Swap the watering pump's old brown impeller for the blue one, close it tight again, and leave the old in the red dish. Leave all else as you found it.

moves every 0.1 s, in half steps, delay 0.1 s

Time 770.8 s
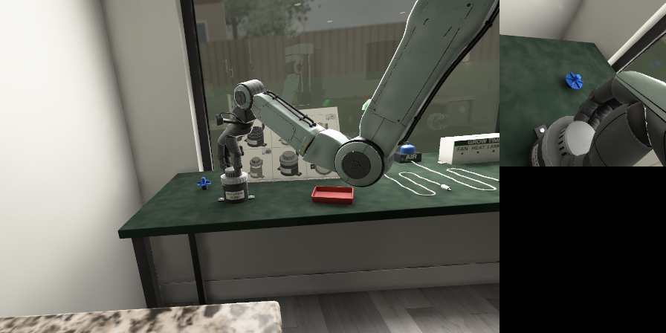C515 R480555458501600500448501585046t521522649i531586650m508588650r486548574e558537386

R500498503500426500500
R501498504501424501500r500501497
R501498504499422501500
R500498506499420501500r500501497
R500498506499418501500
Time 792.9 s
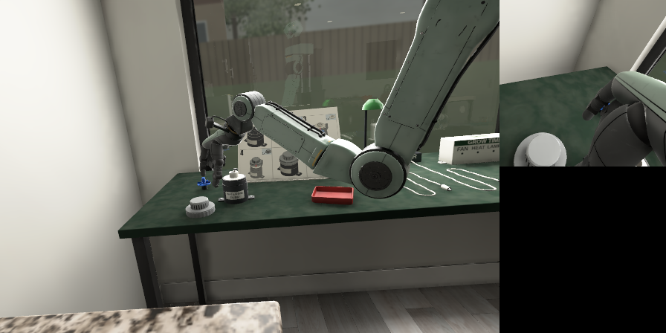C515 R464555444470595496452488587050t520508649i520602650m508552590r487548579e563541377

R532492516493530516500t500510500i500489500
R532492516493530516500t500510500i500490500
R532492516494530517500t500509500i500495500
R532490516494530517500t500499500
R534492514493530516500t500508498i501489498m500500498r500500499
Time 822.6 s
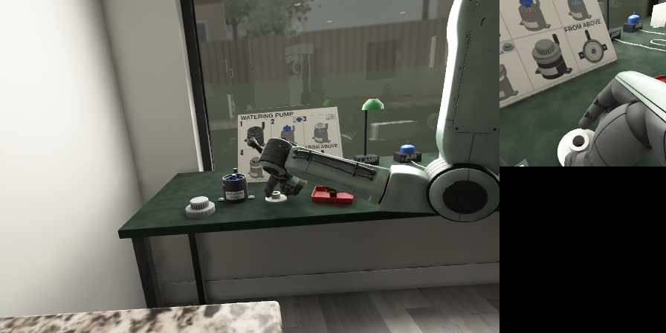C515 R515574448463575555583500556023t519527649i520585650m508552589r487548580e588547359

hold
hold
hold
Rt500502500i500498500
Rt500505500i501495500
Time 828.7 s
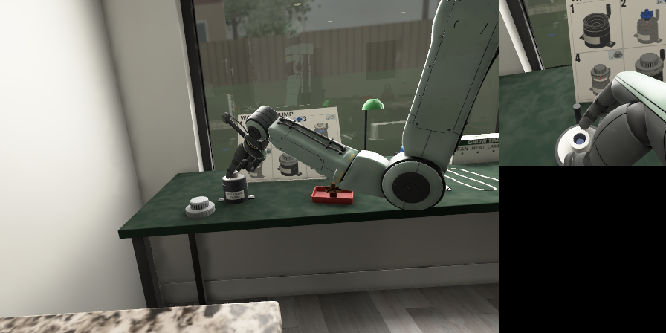C515 R481557457440576526541501591023t520526649i520585650m508552588r487549578e574545369

R521456493503488494500i500499500r500500501
R533448487503480492500
R541444485506474489500
R534456489504478490500
R514480494501488496500
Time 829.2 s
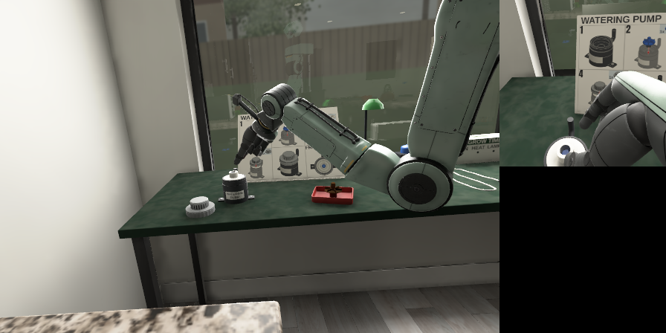C515 R488545454442579520528496596023t520527649i520586650m508552589r487548580e577545368

hold
R499502501
hold
Rt500499500i500502501m500500501
Rt499491502i501512503m499501511
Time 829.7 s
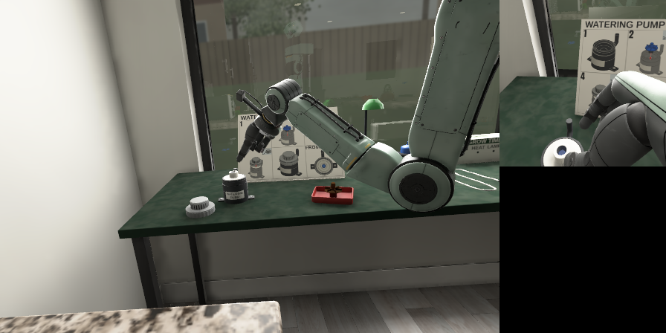C515 R490542454443580517522495597023t520527649i520585650m508552589r487548580e578545368

Rt499477502i505525502m498517541
Rt500470500i509532499m498542555
Rt501470497i505526497m499567545
Ri506515497m502550519
Rm502530502
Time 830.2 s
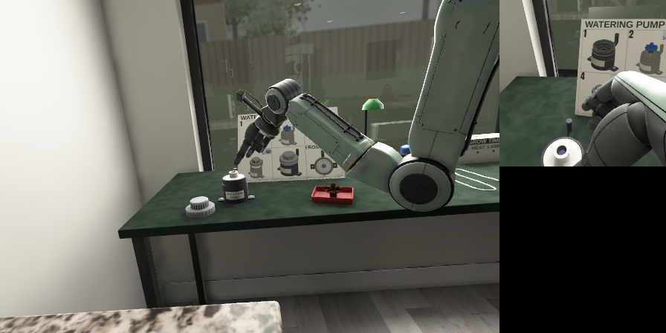C515 R490542454442580517522495597091t519496650i527620651m506592647r487548580e578545368

Rm502513499
Rt500499500
hold
hold
R489502497504488493500t500504501i500497501m500496500
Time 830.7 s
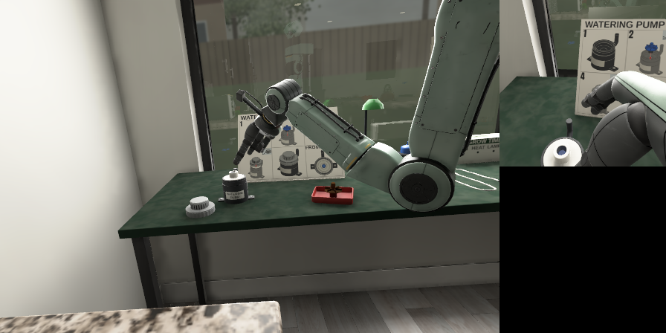C515 R490542454442580517522495597115t520487647i530625649m508625650r487548580e578545368

R476504496506474486500t500507501i500493501m500492500
R470506493506468486500t500510501i500490501m500489500
R472506494506468486500t500511501i501490500m500489500
R472504494507468487500i501490499m500489500
R472504494507468487500t500506500i500490499m500490500
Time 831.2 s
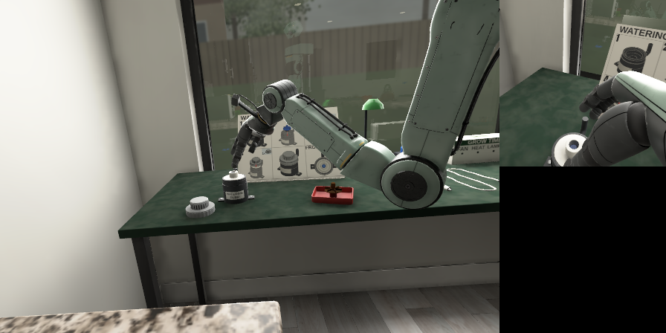C515 R484544452450586508497489599096t520498649i531613650m508612650r487548580e575545371

R472506494507468487500t500503498i500496500m500495500
R470504493507468487500t499502498i500496500m500496500
R470506493506468486500
R472504494506468486500t500505500i500497500
R473506493506470486500t500501500i500499500
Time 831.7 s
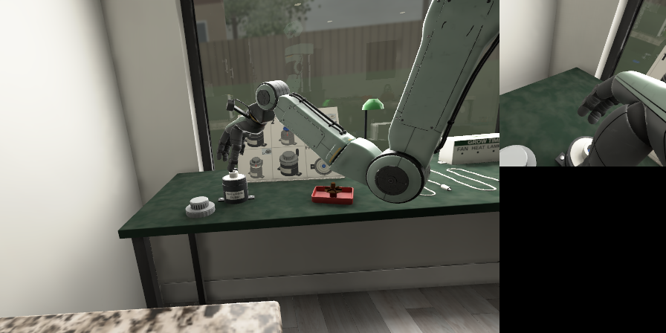C515 R476546450461592499464485592081t519504649i531604650m508604650r487548580e570543375

R470504493507470487500t500504500i500497500m500498500r500500499
R470506493507468487500t500501500i500499500m500499500r500501500
R470506493506468486500t500503500i500499500m500499500r500500499
R470506493506468486500i500501500m500501500r500500501
R472506491507468487500
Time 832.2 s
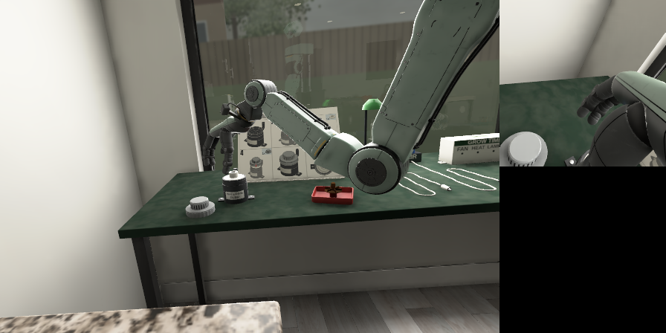C515 R469548448475597495436487576075t519508649i531602650m508602650r487549579e563540381

R472506491507468487500
R472508491507470487500
R473510493506470486500
R473512493506468486500
R473514493507468487500
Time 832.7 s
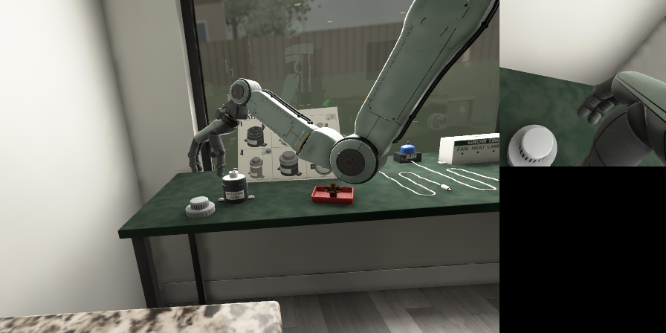C515 R461550446490599496415493553075t519509649i531603650m508603650r487549580e555536387

R475520491507470487500
R479530493506476489500
R482536493504484493500
R489526497501492499500
R497508500500498500500
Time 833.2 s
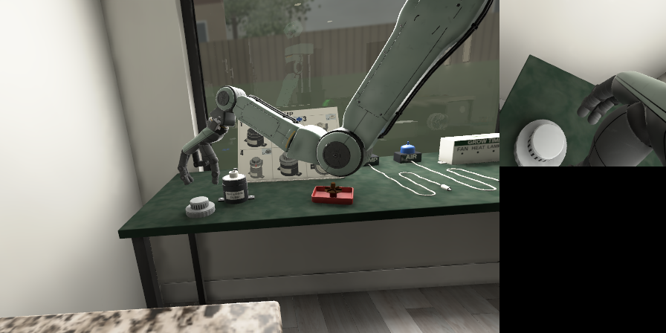C515 R456557444500600500405500533075t519509649i531603650m508603650r487549580e549532390

R500500500500500500500
hold
R499504496t500502500i500498500m500498500
R493524482t500505500i500495500m500495500
R490546467t500505500i500495500
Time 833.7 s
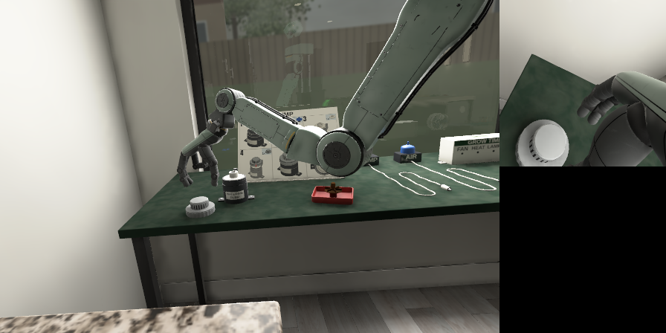C515 R455559443500600500405500531073t519510649i531602650m508602650r487549580e549532390

R490548470t500505500i500496500m500496500
R493540482t500504500r500500499
R497534492t499500500
R500528497t500501500i500499500m500499500
R500516500
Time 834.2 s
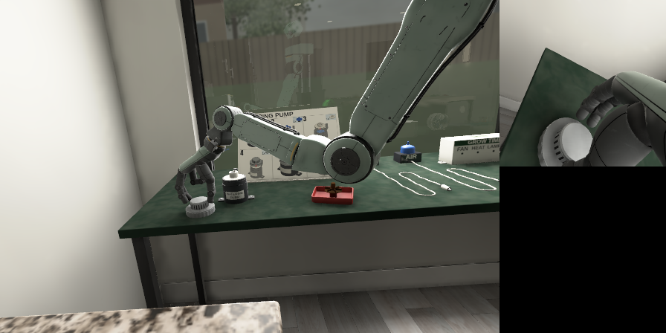C515 R453571438501600500405501531063t519515649i531597650m508597650r487549579e551535386

hold
hold
Rt500501500i500498500m500498500
Rt500505500i500495500m500495500
Ri500495500m500495500
Rt500504500i500495500m500495500
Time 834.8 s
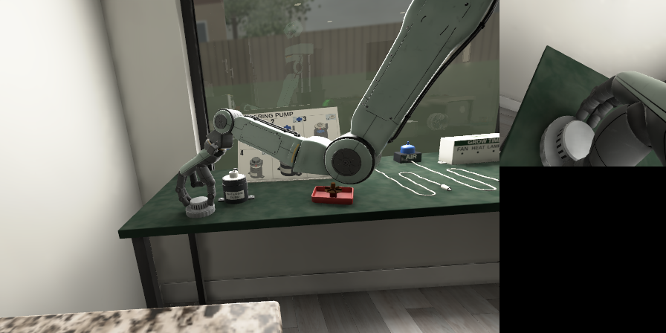C515 R453572438500600500405500531060t519516649i531595650m508596650r487549579e552535385

Rt500504500i500495500m500495500
Rt500504500i500499500m500495500
Rt500499500i500501500m500495500
Rt500507499i499496499m500497499
Rt502523496i499488498m500491497r500500497
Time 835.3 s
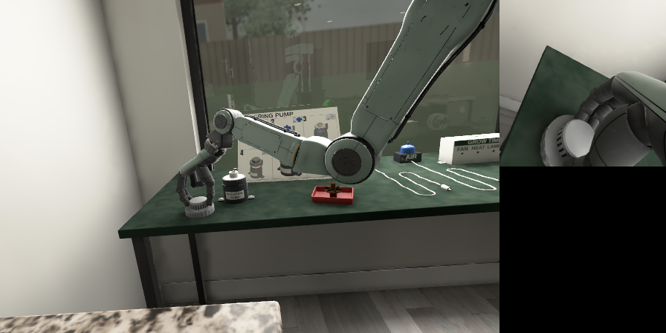C515 R453572438500600500405500531051t519519649i531591650m508588650r487549579e552535385

Rt503537490i498482496m500485494r500500496
R500496500500498500500t503539489i498481496m499482494
R500474500500488500500t503539488i498479495m499481493r500500497
R500450500500476500500r500500497
R501434501500468500500m500481494r500500497
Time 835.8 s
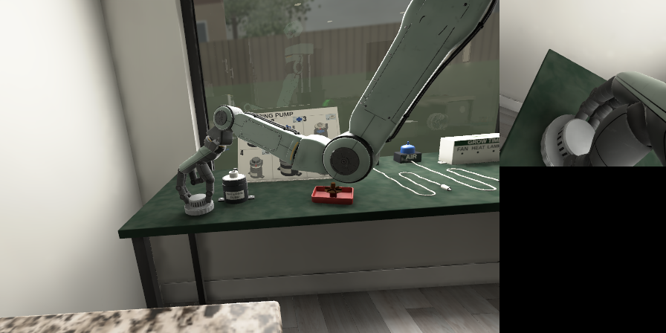C515 R453568438500600500403500525046t519523648i531589650m507588649r487549575e551535386

R503428503500464500500r500501497
R510426510500462500500r500501497
R523432517499462499500
R535444527499462499500r500501497
R545456537499462499500
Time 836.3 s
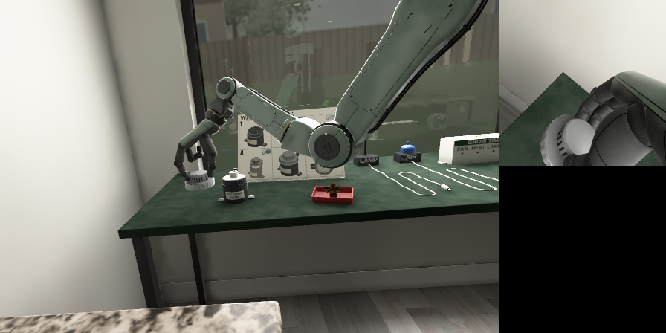C515 R456551440500600501400500495046t519523648i531589650m508588650r487550570e546529395

R554470543499464499500
R558482544497464500500r500502499
R558488547499462499500
R559494548499462499500
R554508543499464499500
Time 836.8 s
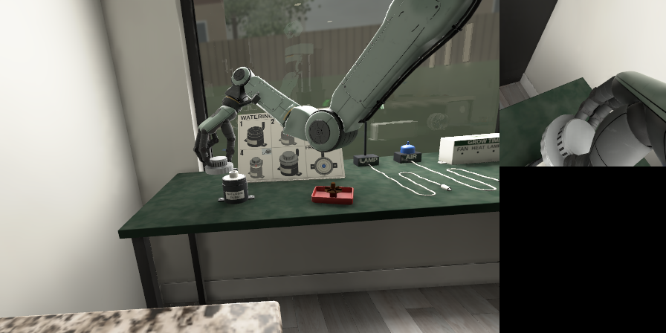C515 R470544451500600501408500460046t519523648i531589650m508588650r487552568e547522408

R547522535499466499500
R527530521500474497500
R510532507500482497500
R501520499500490500500
R499506499500496500500
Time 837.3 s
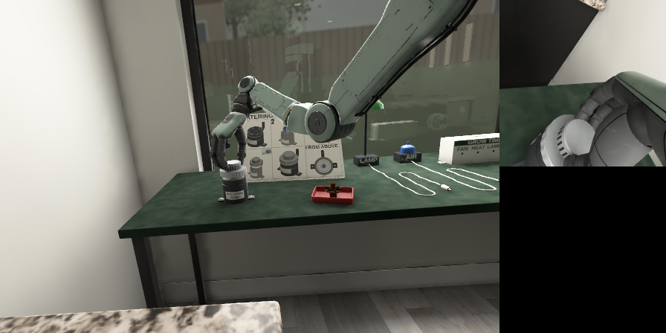C515 R480550458500600500423500436046t519523648i531589650m508588650r487552568e549518416

hold
hold
R500504500
R501508499
R501512499
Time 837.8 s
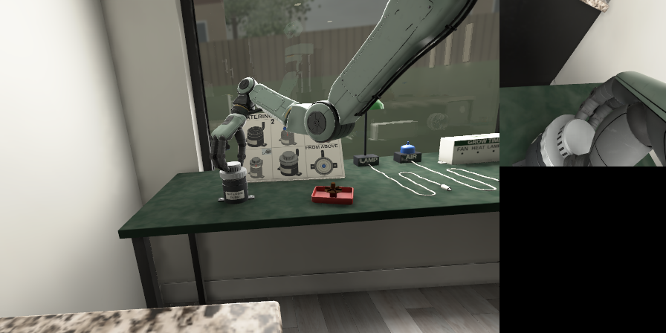C515 R480551458500600500424500435046t519523648i531589650m508588650r487552568e548518416

R501512501
R500512500
R500510500
R500506500
R500502500
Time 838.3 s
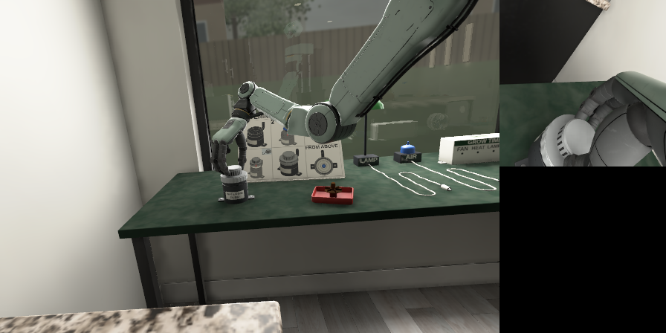C515 R480554458500600500424500435046t520523648i531589650m508588650r487552568e549519415

hold
hold
R499500501501508499500
R497500500501520499500
R497500500500548500500
R499500501500576500500
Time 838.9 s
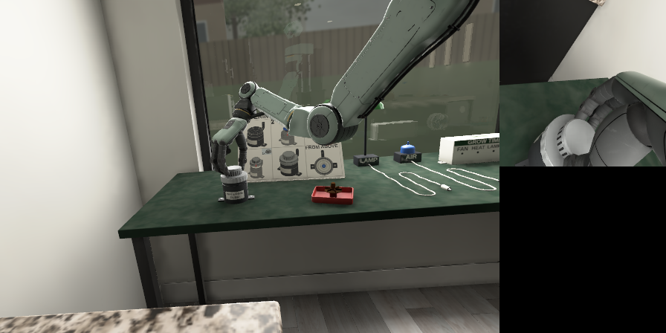C515 R480554458501600500420500440046t519523649i531589650m508588650r487552568e550520414

R499500501503586500500
R497500500503586500500
R497500500501582501500
R497500500500580500500
R497500500501578499500
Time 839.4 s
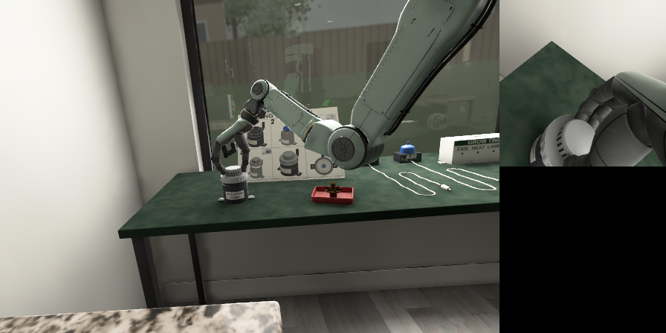C515 R480554458500600499401500512046t519522649i531588649m508587650r487552568e559533398

R497500500501576499500
R497500500501576499500
R496500501501576499500
R496498501501576499500
R496498501501576499500t506540488i498482496
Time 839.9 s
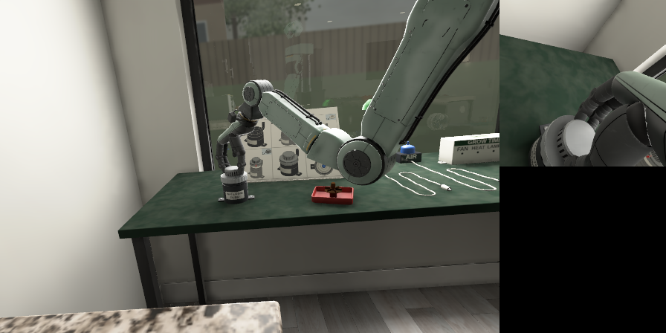C515 R481554458500600499435501576046t518522648i531587649m508587650r487552568e559537387

R496498501501576499500
R496498501501578499500
R496498501500580500500
R496498501499582499500
R496498501500574497500
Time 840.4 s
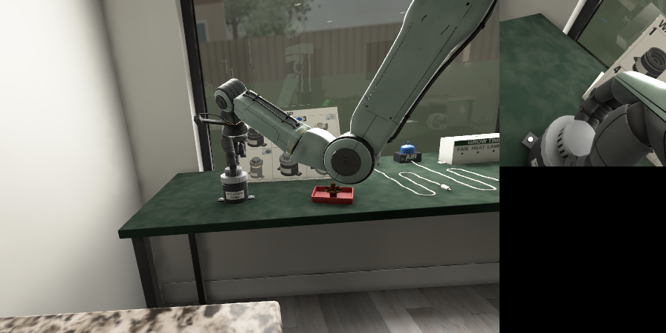C515 R481554458499600500503500600046t517522648i531587650m508587650r487552568e550534385

R496498501500542497500t508540488i498481496
hold
R497496503500502500500
hold
hold
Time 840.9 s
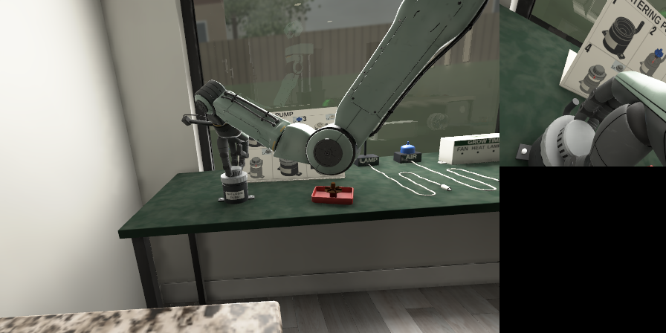C515 R481554458500600500536500593046t518522648i531587650m508587650r487552568e542530387

R494498503499502499500t505527494i498487497m500488496
R494498503499504499500t501506499i500497499m500497499
Rt500499500i500501500m500501500
R496498501499496501500
R496498501499464501500t501500500i500501500m500501500
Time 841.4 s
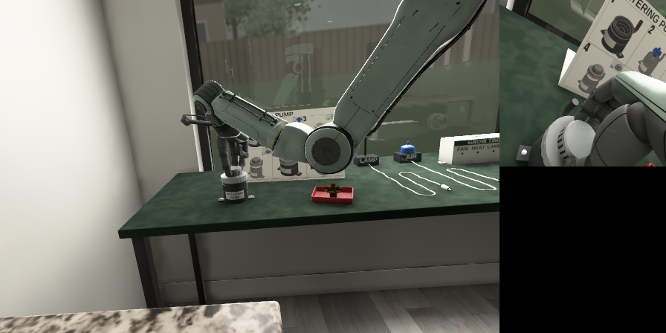C515 R481554458500600500538500592049t517520648i531588650m508588650r487552568e541529387

R499498501500430500500i500501500
R501498499500418500500t501498500i500504500m500503500
R501500499500418500500t501495500i500507500m500507500r500498504
R501500501500420500500i500505500m500506500r500497508
R501500501499424501500t501498500m501503500r500497508
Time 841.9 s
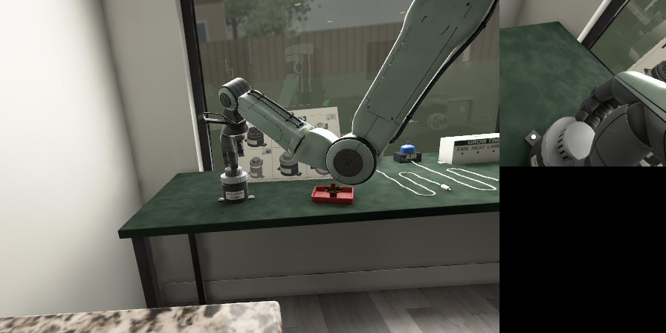C515 R480554458501600500481500598057t518517649i531593650m508592650r487552568e552535385

R501502501499426501500t501501500r500499506
R503502500499426501500t501502500r500499504
R501500499499426501500t500502500r500500503
R500500500499426501500
R501502501499424501500t500501500r500500501
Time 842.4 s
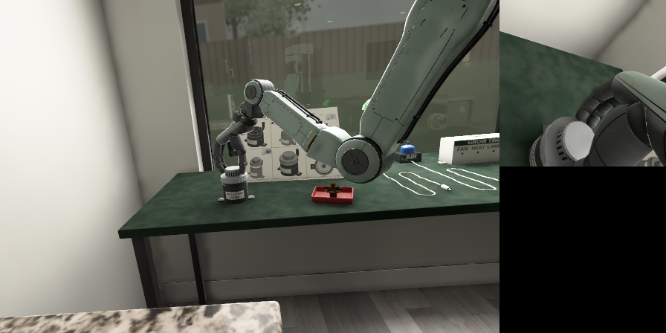C515 R480554458501600500417501555060t519516649i531595650m509596650r487549579e560537389

R501500501499422501500
R500500500497420500500
R500500500497416500500
R501500501497414500500
R501500501499412499500
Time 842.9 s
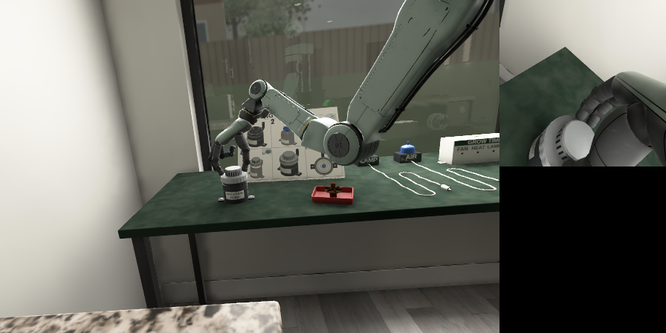C515 R480554458500600501402501482060t519517649i531595650m509596650r487548579e557530403

R500498500499414499500
R500498500497442500500
hold
R501498499
R501498499500500500500
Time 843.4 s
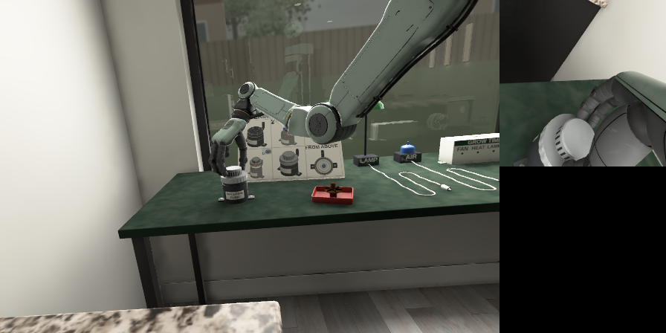C515 R480554458500600500423500436059t519517649i531595650m509596650r487548579e549519415

hold
Rt500501500i500499500m500499500
R500500500500502500500t500505500i500496500m500495500
R501500499500504500500i500495500
R501500499500504500500t500505500i500495500m500495500
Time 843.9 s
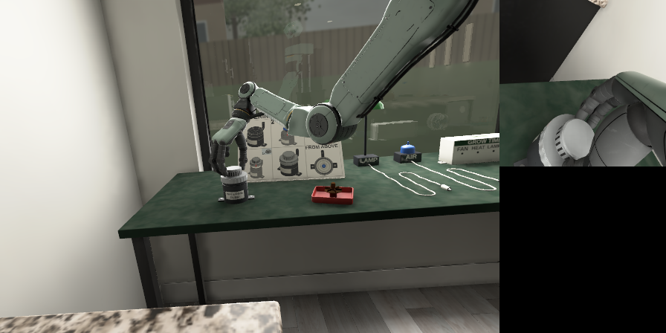C515 R480554458500600500422500437054t519519649i531593650m509593650r487548579e549519415

R500500500500504500500t500499500i500495500m500495500
R500500500500506500500i500501500m500495500
R500500500500510500500t501503500i500499500m500498500
R500500500500536500500t502520497i499492499m499493498r500500498
R501500501500568500500t503534492i498484497m499486495r500500496
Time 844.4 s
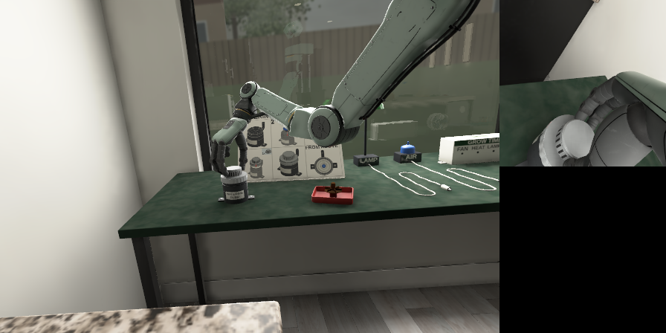C515 R480554458500600500417500444050t519520649i531590650m509588650r487548579e550521413

R501500499500584500500t505540488i498481495m499482493
R499500499500586500500r500500496
R497500497500582500500t505539488i498479495m499481493r500500497
R497498497501580501500t505540488m499481494r500500497
R497498497503578500500i498480496r500501497
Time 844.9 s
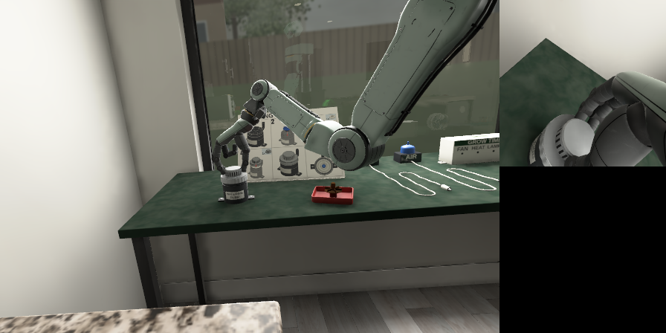C515 R481555458501600499401501510046t518523648i531588649m508587649r487549574e559533399

R497500497503576500500
R496500499501576501500t506540488m500482494r500501497
R496500499500576500500
R496500499501576499500t507540488r500501497
R493500499501576499500
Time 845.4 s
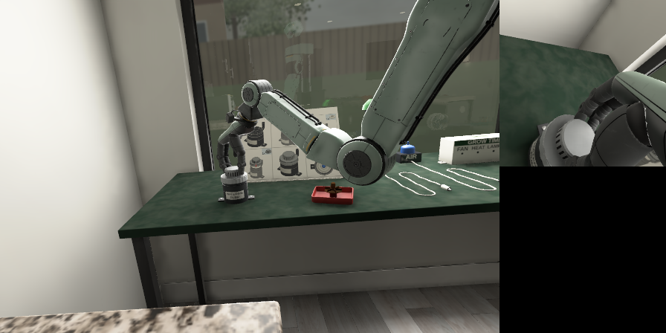C515 R481555458500600499439501579046t517522648i531588650m508587650r487550569e559537388

R493500499501576499500
R494500500501578499500t508540488r500501499
R493500501500580500500
R493500501500582500500
R493500501501578499500
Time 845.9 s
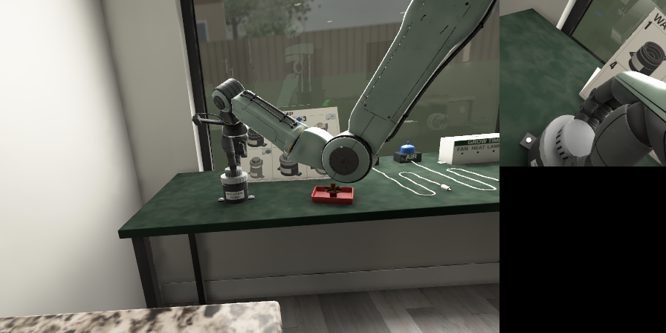C515 R481555458499600499501501600046t516522648i531587650m508587650r487551567e550534385

R493498501501548499500t510541488
R492498503
R492498503499502499500
hold
hold
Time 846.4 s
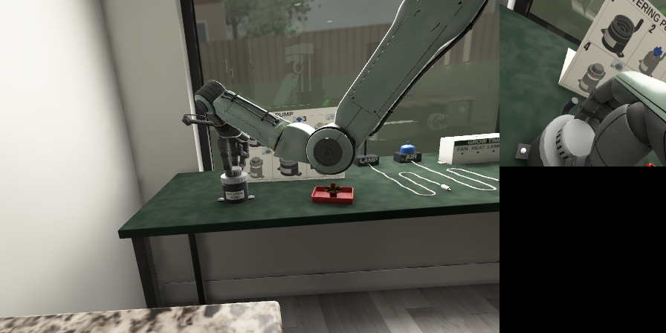C515 R481555458500600499538501593046t516522648i531587650m508587650r487551567e542530387

R492498503501502501500t508531493i498485497m500486496
R492498503501504501500t503511499i499495499m500495499
R492500503500504500500t500499500i500501500m500501500
R492500503500496500500
R494500503500464500500t501500500
